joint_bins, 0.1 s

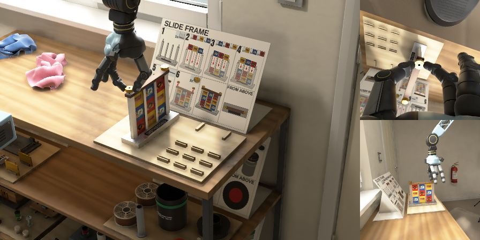R joints 63 24 40 123 -23 42 -108, 513 -260 219, -1 0 -100, -16 99 0, 19, tips 0 -24 176, 30 99 175, 0 18 178, -30 95 177. Torso joints 514. Camera -780 -1180 1075, 73 42 -53, 48 -88 -3

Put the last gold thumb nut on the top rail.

120 126 119 128 134 127 159 7 128 128 128 128 128 128 128 128 128 128 128 128 128
